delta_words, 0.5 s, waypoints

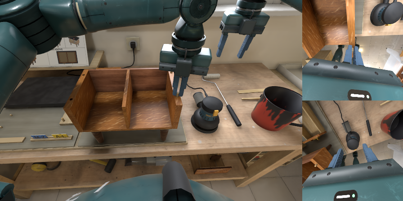R 270 227 457, 0 100 0, 99 0 -13, 60. L 77 262 300, -1 100 -2, 98 1 -22, 7. Base. Head 8 45. Camera 541, 0 71 71, 100 0 0

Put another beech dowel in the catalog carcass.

L down 3 tipnear 1 open 13 E501500
